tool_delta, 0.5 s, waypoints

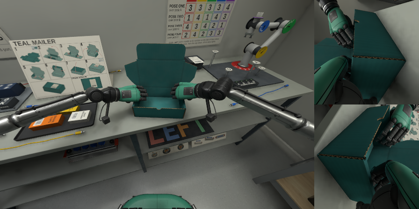R 124 364 414, 8 72 69, -99 2 10, 34, tips 14 22 124, 21 71 126, 4 71 125, -12 72 121, -28 73 109. L -94 380 415, 19 71 68, -98 21 5, 34, tips 15 -22 124, 21 -71 125, 4 -72 125, -13 -72 121, -27 -73 110. Base. Head 0 36. Camera 414, 0 71 70, 100 0 0

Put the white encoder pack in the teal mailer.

R475482430496531511501t500500501i500500500m500500500r500499500l500501500 L464508419480519503518t500511500i500489500m500489500r500489500l500489500 B500500500
